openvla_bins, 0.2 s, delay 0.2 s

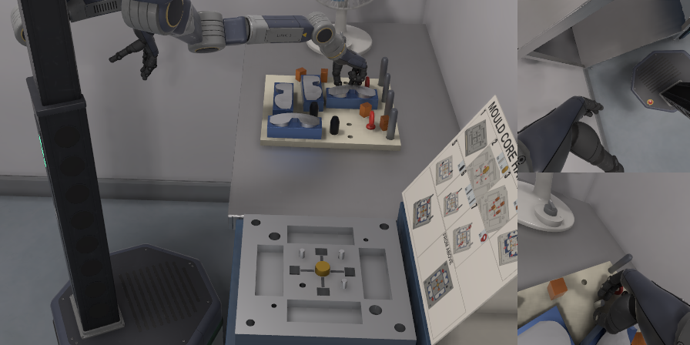R 246 -245 2004, -1 79 62, 88 -29 37, 25, tips 15 27 124, 24 67 126, 6 67 125, -10 40 66, -21 40 59. L -367 -299 2033, -68 65 34, -64 -30 -70, 96, tips 15 12 123, 21 -106 124, 4 -106 125, -13 -107 122, -28 -104 102. Base. Camera 1087, 1 -79 -62

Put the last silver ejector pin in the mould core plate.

128 128 128 128 128 128 41 128 130 128 128 126 128 128 126 128 128 128 128 128 128 128 128 128 128 128 128 128 255 128 128 128 128 128 128 128 128 128 128 128 128 128 128 128 128 128 128
